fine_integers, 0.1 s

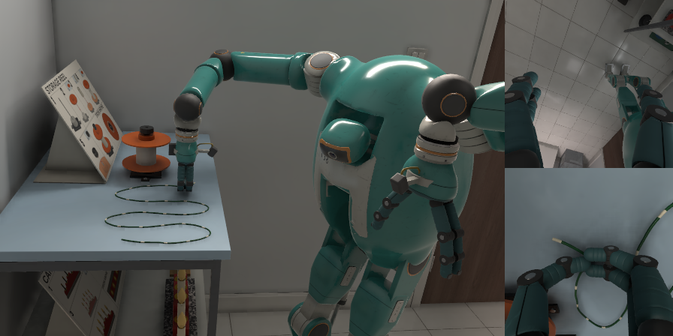R 408 -305 8, 1 -1 -100, 39 92 0, 0, tips 0 -6 129, 12 3 130, -12 3 130. L 315 364 190, 1 0 -100, 0 -100 0, 126, tips 0 75 145, 12 -74 147, -12 -74 147. Base. Camera 897 756 554, -52 -77 -37, -85 52 9
40822,-30497,786,6263,30704,-90,0,0,-644,12923,1152,268,12988,-1151,264,13020,31489,36415,18990,-31387,3,-149,12610,0,7515,14544,1152,-7409,14652,-1151,-7409,14652,0,0,0

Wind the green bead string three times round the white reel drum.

40565,-30680,3786,6310,30680,-88,32,0,768,11838,1151,-855,12229,-1152,-884,12257,31459,36427,18969,-31391,2,-140,12610,0,7516,14543,1151,-7410,14652,-1152,-7410,14652,8,-13,0
